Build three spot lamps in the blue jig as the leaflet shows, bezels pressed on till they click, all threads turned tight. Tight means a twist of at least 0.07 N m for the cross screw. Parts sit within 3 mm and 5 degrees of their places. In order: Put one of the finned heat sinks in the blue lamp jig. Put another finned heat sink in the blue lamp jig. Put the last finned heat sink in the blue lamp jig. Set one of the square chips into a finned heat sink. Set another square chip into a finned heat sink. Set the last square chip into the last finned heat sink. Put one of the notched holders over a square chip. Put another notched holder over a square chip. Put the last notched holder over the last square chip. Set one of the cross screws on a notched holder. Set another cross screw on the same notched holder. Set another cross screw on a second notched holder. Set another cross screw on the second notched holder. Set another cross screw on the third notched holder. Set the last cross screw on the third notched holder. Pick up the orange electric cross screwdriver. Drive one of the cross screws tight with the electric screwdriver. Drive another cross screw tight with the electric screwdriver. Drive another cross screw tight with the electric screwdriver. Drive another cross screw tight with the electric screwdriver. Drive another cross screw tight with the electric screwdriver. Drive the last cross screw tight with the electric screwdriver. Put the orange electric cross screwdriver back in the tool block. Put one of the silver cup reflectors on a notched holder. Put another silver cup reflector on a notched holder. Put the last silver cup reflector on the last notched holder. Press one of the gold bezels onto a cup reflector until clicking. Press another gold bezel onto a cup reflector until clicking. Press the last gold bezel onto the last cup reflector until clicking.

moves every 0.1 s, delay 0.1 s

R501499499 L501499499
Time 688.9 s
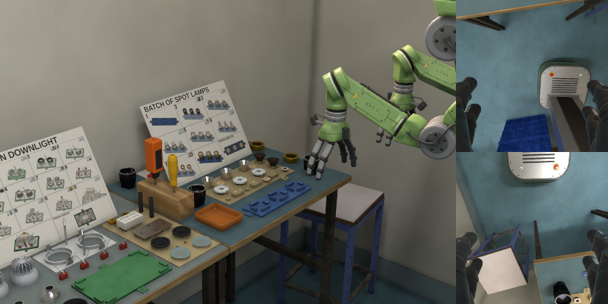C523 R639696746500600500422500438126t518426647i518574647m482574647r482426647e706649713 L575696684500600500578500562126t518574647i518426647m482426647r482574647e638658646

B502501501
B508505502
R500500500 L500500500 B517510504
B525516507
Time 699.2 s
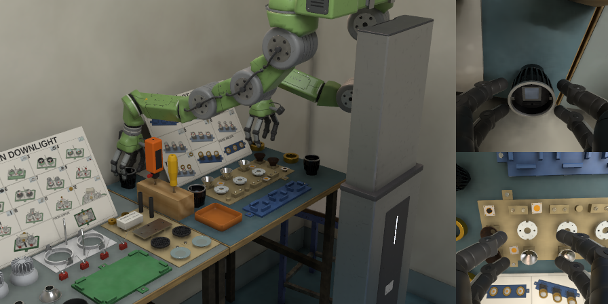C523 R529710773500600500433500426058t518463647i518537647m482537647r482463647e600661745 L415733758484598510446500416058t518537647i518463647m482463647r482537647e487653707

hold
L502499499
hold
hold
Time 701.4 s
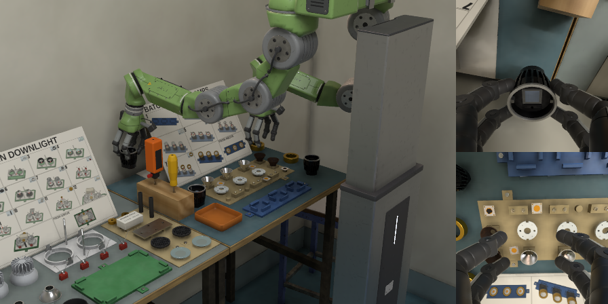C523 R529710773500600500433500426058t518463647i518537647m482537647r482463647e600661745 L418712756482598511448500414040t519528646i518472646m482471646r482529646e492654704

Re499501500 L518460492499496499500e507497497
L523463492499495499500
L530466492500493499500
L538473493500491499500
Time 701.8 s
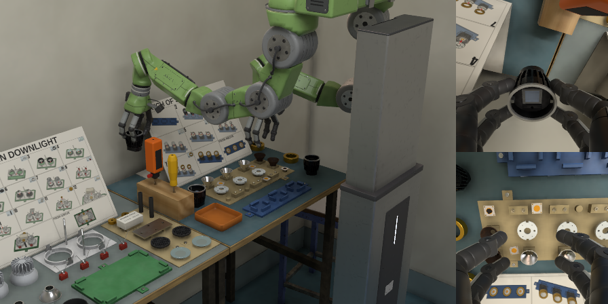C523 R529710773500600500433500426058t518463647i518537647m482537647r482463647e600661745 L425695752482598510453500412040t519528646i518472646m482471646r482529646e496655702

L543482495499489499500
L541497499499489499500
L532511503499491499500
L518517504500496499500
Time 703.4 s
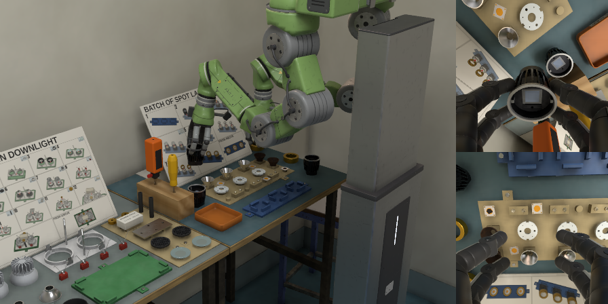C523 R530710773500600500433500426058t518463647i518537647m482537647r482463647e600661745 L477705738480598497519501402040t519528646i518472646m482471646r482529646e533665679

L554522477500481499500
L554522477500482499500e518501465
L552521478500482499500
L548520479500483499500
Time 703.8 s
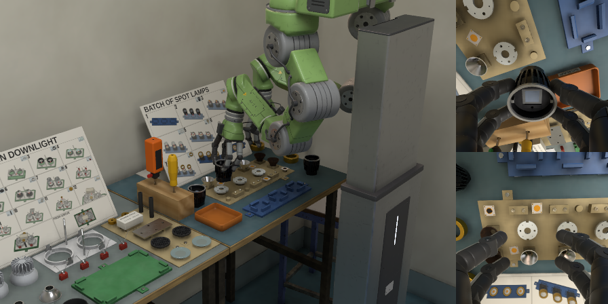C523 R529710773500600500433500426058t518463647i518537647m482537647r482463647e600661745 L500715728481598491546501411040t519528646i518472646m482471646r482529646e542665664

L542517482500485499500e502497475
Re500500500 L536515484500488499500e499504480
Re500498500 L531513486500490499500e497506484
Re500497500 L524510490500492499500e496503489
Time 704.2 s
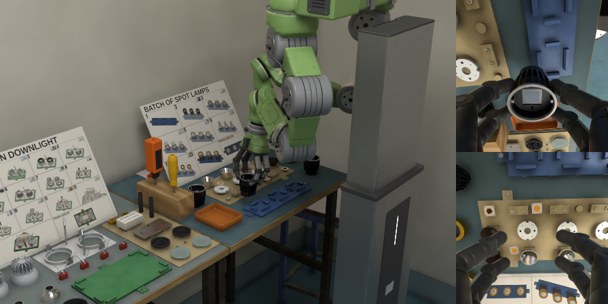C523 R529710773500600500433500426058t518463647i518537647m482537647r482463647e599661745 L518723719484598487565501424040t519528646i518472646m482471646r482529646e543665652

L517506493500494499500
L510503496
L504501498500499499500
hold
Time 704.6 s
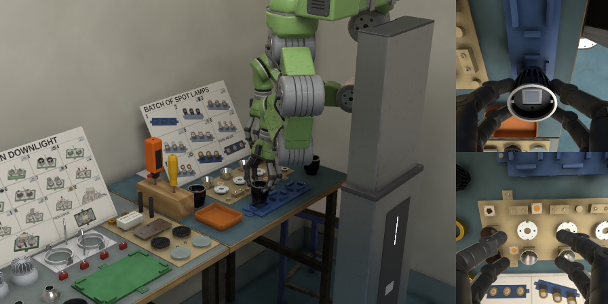C523 R529710773500600500433500426058t518463647i518537647m482537647r482463647e600661745 L526726716485598486571501430040t519528646i518472646m482471646r482529646e542665648

hold
hold
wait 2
L501500500
hold
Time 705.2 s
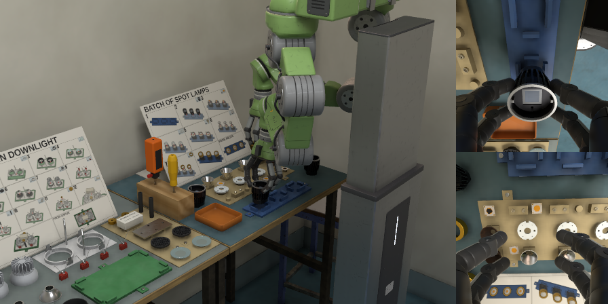C523 R529710773500600500433500426058t518463647i518537647m482537647r482463647e600661745 L526726716486598486571500430040t519528646i518472646m482471646r482529646e542665648

Lt499488496i501517495m501519495r501480494
L500499500
hold
L501501500
L501504501500499500500
L500507501
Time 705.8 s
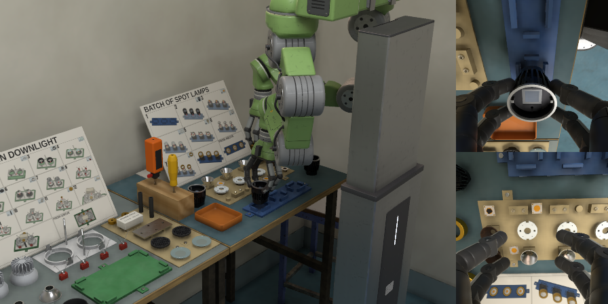C523 R529710773500600500433500426058t518463647i518537647m482537647r482463647e600661745 L526726716486598486571500430039t518528646i518472646m482471646r482529646e542665648

L500510500
L501510500500500499500
L501508500i501517496m501519495r501481495
L501504500i501517496m501519495r501481495
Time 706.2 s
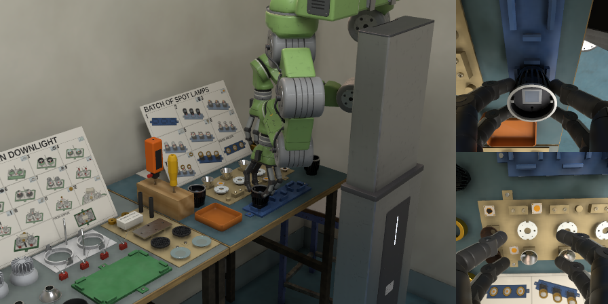C523 R529710773500600500433500426058t518463647i518537647m482537647r482463647e600661745 L526731716487598486572499431039t518528646i518472646m482471646r482529646e542667649

L501501499i501517496m501519495r501481495
Li501517495m501519495r501481494
Li501517495m501519495r501481495
Li501517495m501519495r501481495
Lt500494499i501509498m501510498r501490498
Lt500501500i500500501m500501500r500500501
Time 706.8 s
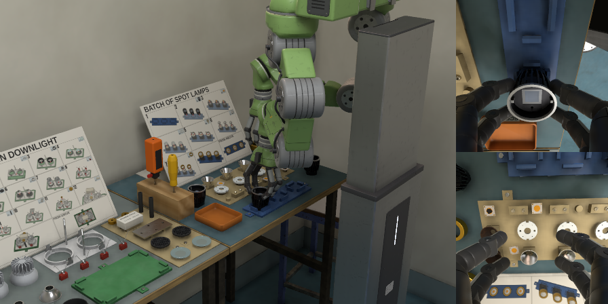C523 R529710773500600500433500426058t518463647i518537647m482537647r482463647e600661745 L526732716487598486572499430040t518528646i518472646m482471646r482529646e542667648

Li500499500m500499500r500501500
Lt500501500i500498500m500498500r500501500
Lt500501500i500498500m500498500r500501500
Lt500502500i500498500m500498500r500502500
Lt500507500i500493500m500494500r500506500
L500500500r500506499
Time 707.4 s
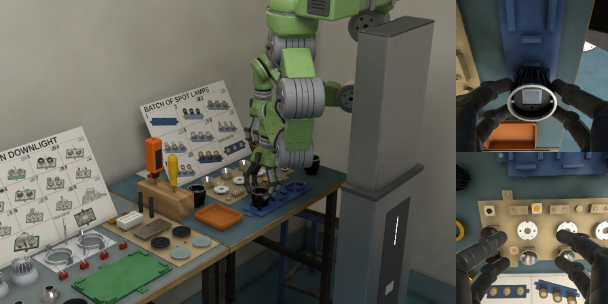C523 R529710773500600500433500426058t518463647i518537647m482537647r482463647e600661745 L526732716487598486572499430045t519531646i518469647m482468647r482532647e542667648

Li500495500m500496500r500504500
hold
hold
hold
L501497500
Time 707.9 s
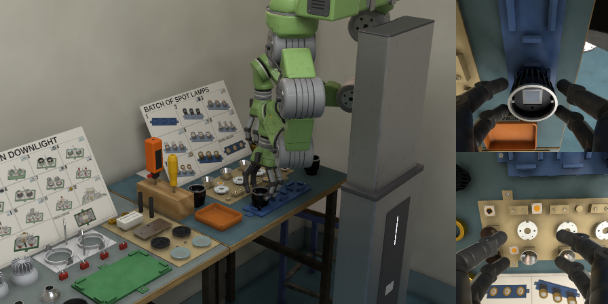C523 R529710773500600500433500426058t518463647i518537647m482537647r482463647e600661745 L526732716487598486572499430057t519537646i518463647m482463647r482537647e542667649

L501492500
L499484500
L495475501501500500500
L485472505501501499500
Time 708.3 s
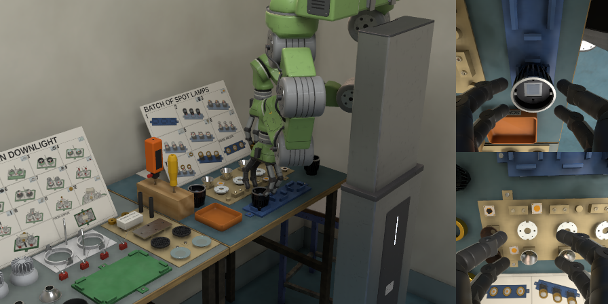C523 R529710773500600500433500426058t518463647i518537647m482537647r482463647e600661745 L525727716487598486572500430057t519537646i518463647m482463647r482537647e542666649

L470476510502502499500
L456483515502502498500
L448488518502503497500
L443489519503504498500
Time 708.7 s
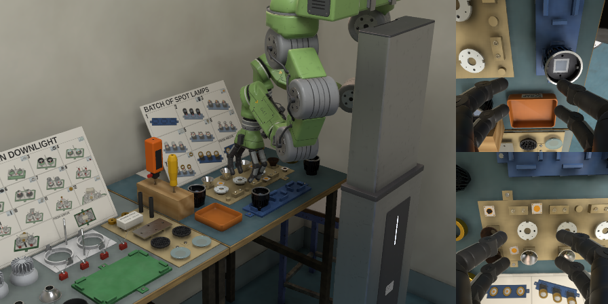C523 R530710773500600500433500426058t518463647i518537647m482537647r482463647e600661745 L511718722491599490570499428057t519537646i518463647m482463647r482537647e545665655

L442489519503504498500
L441489519503503498500
L442489519504503498500
L443489519504504498500
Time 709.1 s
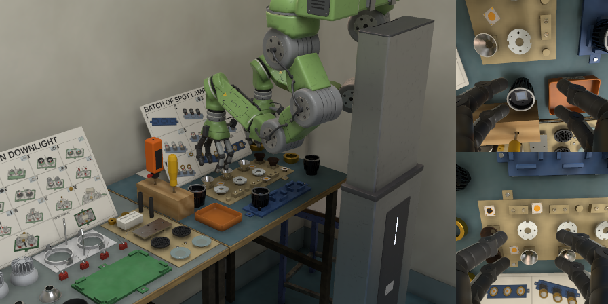C523 R529710773500600500433500426058t518463647i518537647m482537647r482463647e600661745 L485713731495600494566499425057t519537646i518463647m482463647r482537647e537666673

L443489519503504498500
L448491517503503499500
L457495514503502499500
L471500510502502500500
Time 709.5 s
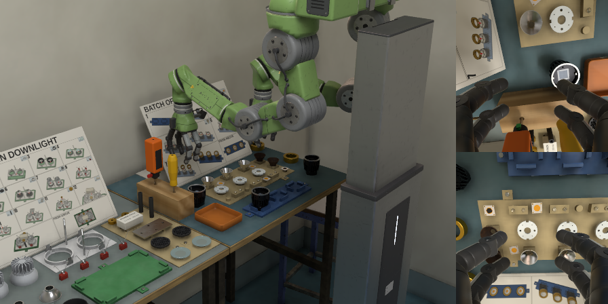C523 R529710773500600500433500426058t518463647i518537647m482537647r482463647e600661745 L462710739500600498562499422057t519537646i518463647m482463647r482537647e520662688

L486503505
L497504502
L501502500501500501500
hold
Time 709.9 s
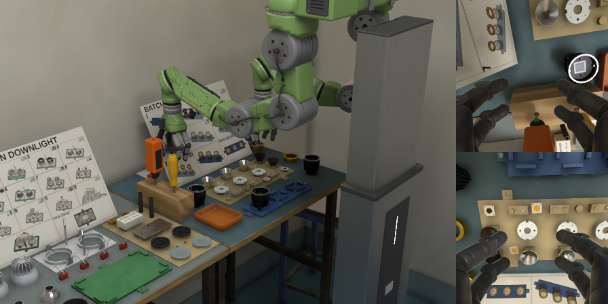C523 R529710773500600500433500426058t518463647i518537647m482537647r482463647e600661745 L456711742500600499561500421057t519537646i518463647m482463647r482537647e513661692

hold
hold
B496500500
B483500500
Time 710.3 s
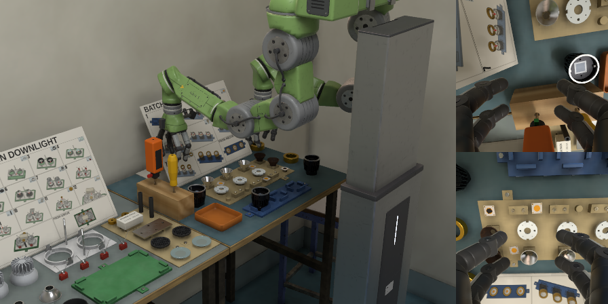C523 R529710773500600500433500426058t518463647i518537647m482537647r482463647e600661745 L456711741500600500561500421057t519537646i518463647m482463647r482537647e514661692

L502498499 B468500499
B457500499
B453500499
B456500500
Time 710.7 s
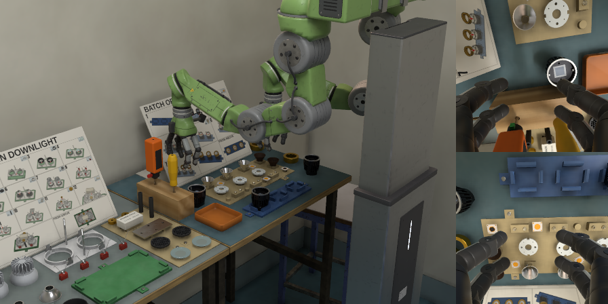C523 R540710764500600500433500426058t518463647i518537647m482537647r482463647e610661736 L467711732500600500561500421057t519537646i518463647m482463647r482537647e523661683

B469500500
B486500500
hold
hold
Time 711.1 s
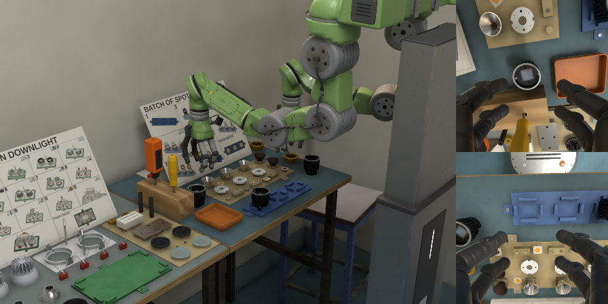C523 R550709755499600501433500426058t518463647i518537647m482537647r482463647e619661727 L477710723499600501561501421057t519537646i518463647m482463647r482537647e533661675

hold
hold
hold
hold
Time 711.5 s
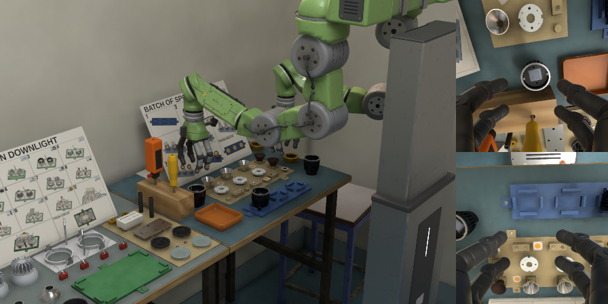C523 R548710757500600500433500426058t518463647i518537647m482537647r482463647e619661728 L474711726500600500561500421057t519537646i518463647m482463647r482537647e532661675

hold
hold
hold
R504502505 L500506500
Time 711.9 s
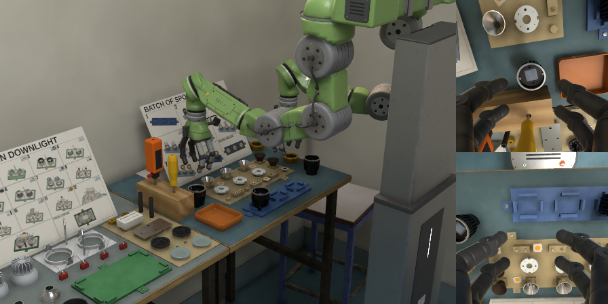C523 R549710756500600500433500426058t518463647i518537647m482537647r482463647e619661727 L475711725500600500561500421057t519537646i518463647m482463647r482537647e532661675

R511504510 L502512499
R522509520 L502520498
R530514530 L501525498
R531516533 L501522499
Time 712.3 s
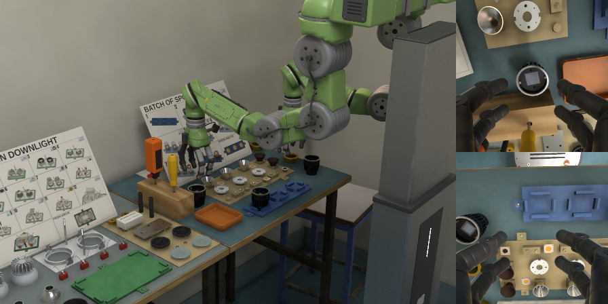C523 R555713763500600500433500426058t518463647i518537647m482537647r482463647e621662727 L475718725500600500561500421058t519537646i518463647m482463647r482537647e533663674

R527514531 L501514500
R519510522 L500506500
R510505512
R505501504
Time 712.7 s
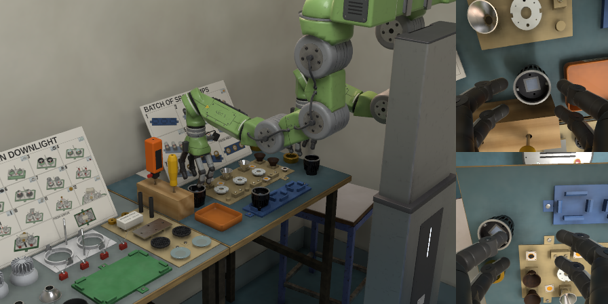C523 R565718774500600499433499426058t518463647i518537647m482537647r482463647e624663726 L475724725500600500561500421058t519537646i518463647m482463647r482537647e533666674

hold
hold
hold
L501505500
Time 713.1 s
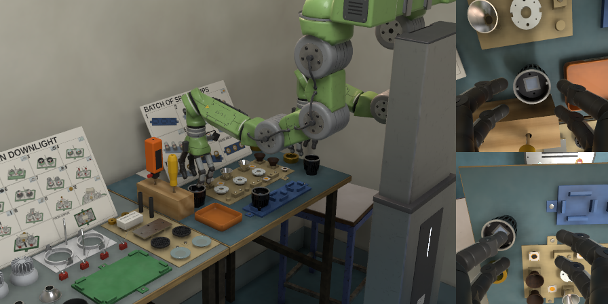C523 R566719775500600500433500426058t518463647i518537647m482537647r482463647e625663725 L475723725500600500561500421058t519537646i518463647m482463647r482537647e533666674

L501511500
L501517500
L501520499
L501516499
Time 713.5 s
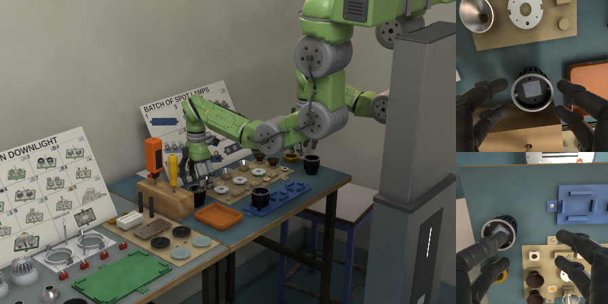C523 R566719775500600500433500426058t518463647i518537647m482537647r482463647e624663726 L475729725500600500561500421058t519537646i518463647m482463647r482537647e533667674

L501510499
L501505499
hold
hold
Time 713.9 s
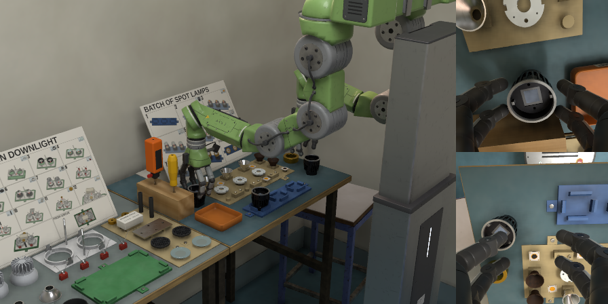C523 R566719775500600500433500426058t518463647i518537647m482537647r482463647e625663725 L475734725500600500561500421058t519537646i518463647m482463647r482537647e533669674

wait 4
L501499499
hold
hold
Lt500498501i500503500m500503500r500497500
Lt500492501i500508500m500508500r500491500
Lt500488500i500512500m500512500r500488500
Lt500488500i500511500m500512500r500488500
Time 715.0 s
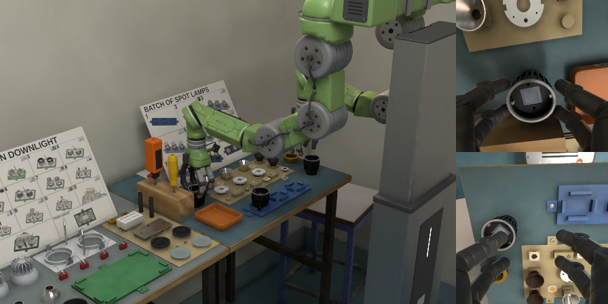C523 R566719775500600500433500426058t518463647i518537647m482537647r482463647e624663726 L475733724500600500561500421049t519532647i518467647m482467647r482533647e534669674

Lt500498499i500505499m500505499r500495499
Lt500493497i500512496m500512496r500488496
Lt500488495i500520493m500519493r500481493
Lm500519494r500480494
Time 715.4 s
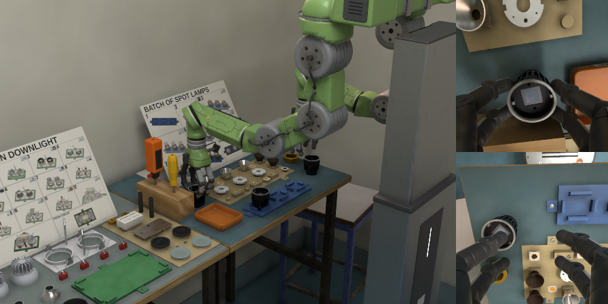C523 R566719775500600500433500426058t518463647i518537647m482537647r482463647e624663726 L475734724500600500561500421042t519529646i518471646m482471646r482530647e534669674

L501497500i500518495
L501493500
L504488501
L514483506
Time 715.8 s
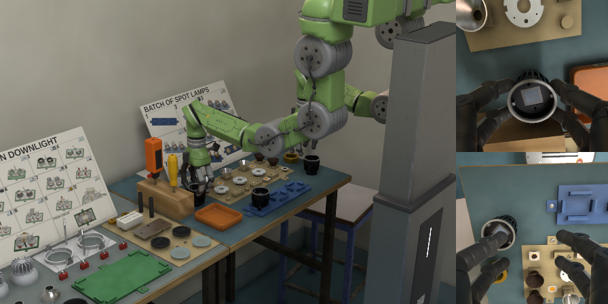C523 R566719775500600500433500426058t518463647i518537647m482537647r482463647e625663725 L475732725499600500561500421041t519528646i518472646m482472646r482529646e534669674

L527481512500501499500
L540484518
L550491522500501500500
L556495521500502500500
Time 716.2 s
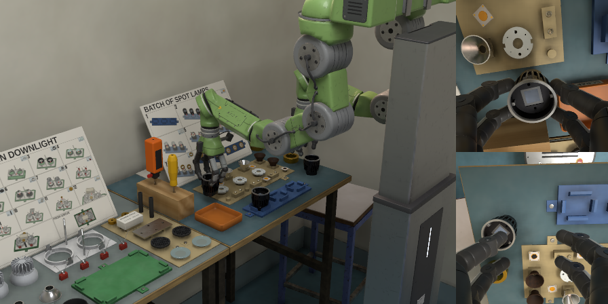C523 R566719775500600500433500426058t518463647i518537647m482537647r482463647e625663725 L489725730500600500560500420041t519528646i518472646m482472646r482529646e539667673

L558496518
L560496511500502499500e521503490
L561497505500502499500
L561497498500502499500
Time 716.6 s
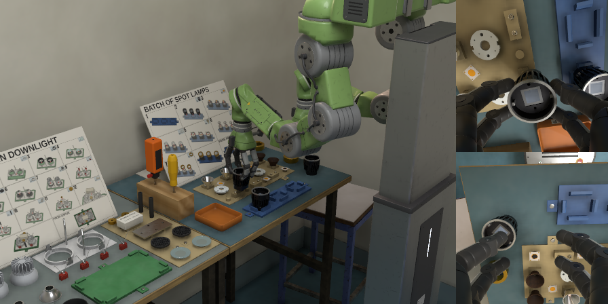C523 R566719775500600500433500426058t518463647i518537647m482537647r482463647e624664726 L514724736499600500558501419041t519528646i518472646m482472646r482529646e549668669

L559497494
L550500493500501499500
L540503494
L524505496500501499500
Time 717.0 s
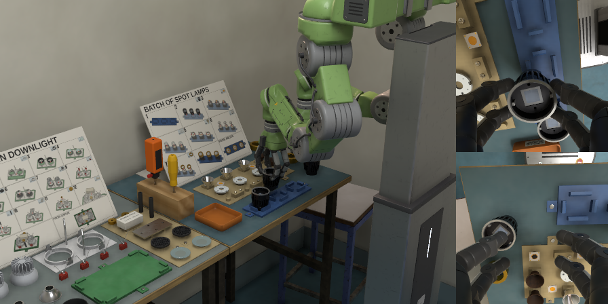C523 R566719775500600500433500426058t518463647i518537647m482537647r482463647e624664726 L537724734499600500556501417041t519528646i518472646m482472646r482529646e556668660

L510506498
hold
L501501500500500499500
hold
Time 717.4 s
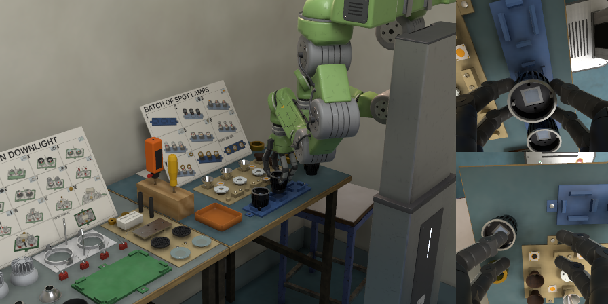C523 R566719775500600500433500426058t518463647i518537647m482537647r482463647e624664726 L542726733499600500556500417041t519528646i518472646m482472646r482529646e558668658

hold
L500502499500501500500
L501506499500502501500
L501509499500502501500
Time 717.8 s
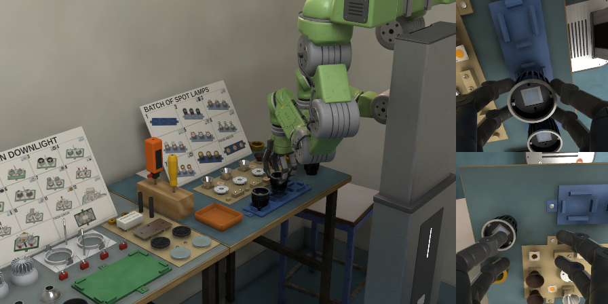C523 R566719775500600500433500426058t518463647i518537647m482537647r482463647e624664726 L541727733500600500555500417041t519528646i518472646m482472646r482529646e557668658

L501511499
L500510499
L500506499500500500500
L501502499
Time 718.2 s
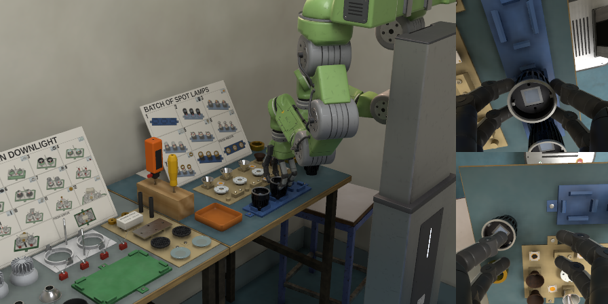C523 R566719775500600500433500426058t518463647i518537647m482537647r482463647e624664726 L542731733499600500554500416041t519528646i518472646m482472646r482529646e558670658

hold
hold
hold
R501500504 Lt499494499i500509498m500509498r500490498
R502501511 Lt500499500i500501500m500501500r500499500
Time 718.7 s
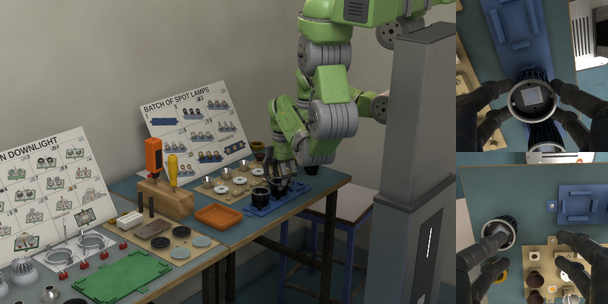C523 R566719775500600500433500426058t518463647i518537647m482537647r482463647e624664726 L542732733499600499554500416041t519528646i518472646m482472646r482529646e558670658

R503502522 Lt500501500i500499500m500499500r500501500
R504503532 L500499499t500502500i500499500m500499500r500501500
R504506533e488499515 L500494499t500502500i500498500m500498500r500502500
R504508527e491498513 L500487499500501500500t500503500i500498500m500498500r500502500e500499501
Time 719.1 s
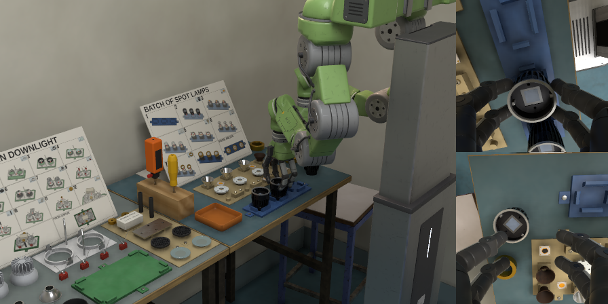C523 R567720784500600499433500426058t518463647i518537647m482537647r482463647e620664730 L542731733499600500554500416045t519530646i518469646m482470646r482531647e558670658

R503508515 L497478498500504500500t500505500i500495500m500495500r500505500
R502505505 L491472495500509500500
R500502500 L479475490500521500500t499503500
L468483486500533500500
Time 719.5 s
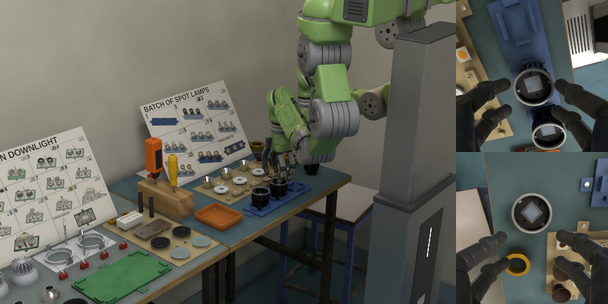C523 R568723792500600499433500426058t518463647i518537647m482537647r482463647e618664734 L540723733499600500548501412053t519535646i518466646m482466646r482535647e557668658

R500499499 L463492485499537499500
L465498486499535500500
L475501490500525500500
L487501494500513500500
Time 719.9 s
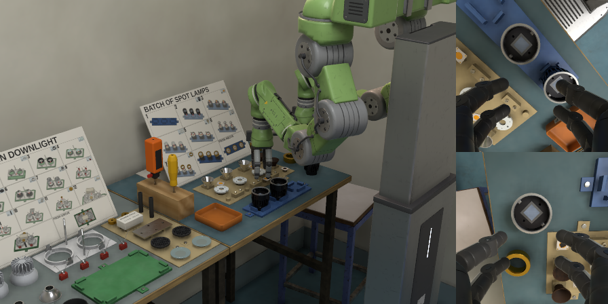C523 R568724792500600500433500426058t518463647i518537647m482537647r482463647e618664734 L525718727500600500499500400056t518536646i518464646m482465646r482536647e556669658

L495500497499506501500
hold
hold
hold
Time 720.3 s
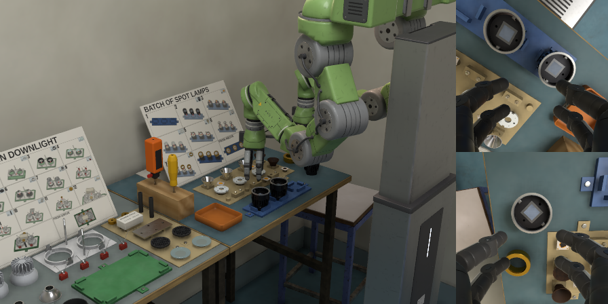C523 R568723792500600500433500426058t518463647i518537647m482537647r482463647e618664734 L521719726500600500485500401056t518536646i518464646m482465646r482536647e555669659

B498500500
B491500500
B480500500
B473500500
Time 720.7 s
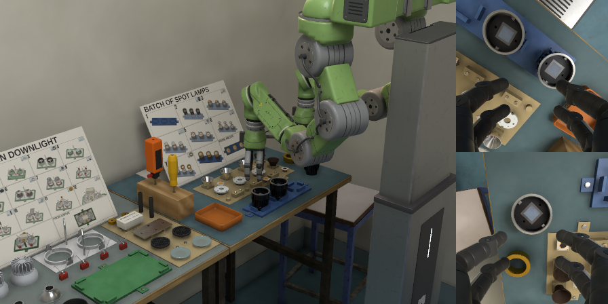C523 R569724792500600500433500426058t518463647i518537647m482537647r482463647e619664733 L521719725500600499486499401056t518536646i518464646m482465646r482536647e556669657

B478500500
hold
hold
hold
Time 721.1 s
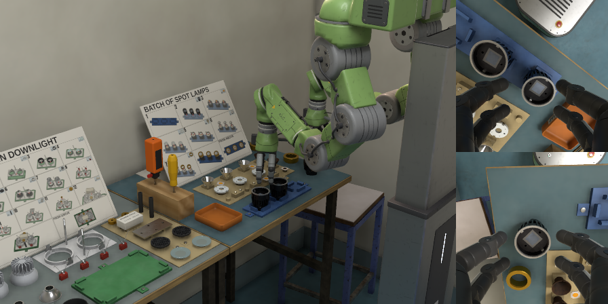C523 R578722784499600501433500426058t518463647i518537647m482537647r482463647e626664727 L530718717499600500486500401056t518536646i518464646m482465646r482536647e563669652

L494503505
hold
hold
hold
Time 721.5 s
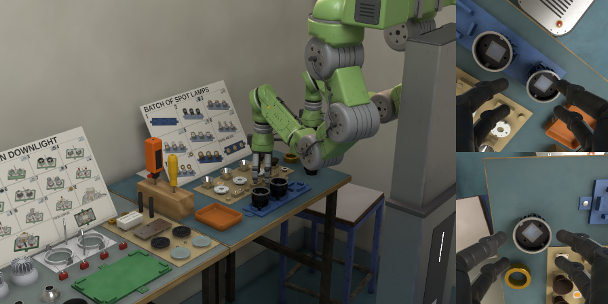C523 R574724787501600499433500426058t518463647i518537647m482537647r482463647e625664727 L527719721501600499486499401056t518536646i518464646m482465646r482536647e562669652

hold
hold
hold
R499506500
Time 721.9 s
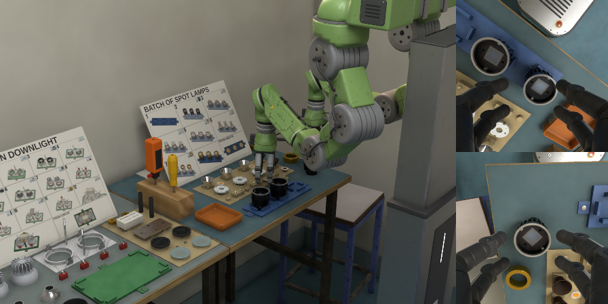C523 R576723785500600500433500426058t518463647i518537647m482537647r482463647e625664727 L529718719500600500486500401056t518536646i518464646m482465646r482536647e563669652

R500512499
R501517498 L502499498
R502519498
R501516498
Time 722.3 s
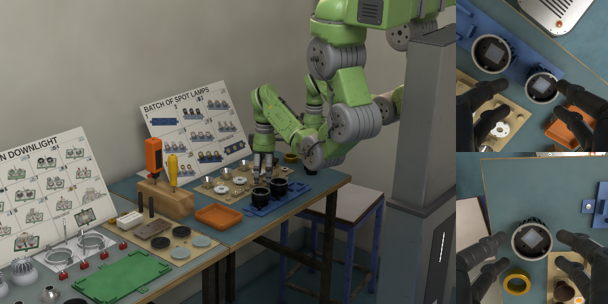C523 R575728786500600500433500426058t518463647i518537647m482537647r482463647e625666727 L528719720500600500486500401056t518536646i518464646m482465646r482536647e563669652

R500510499
R500505499
hold
hold
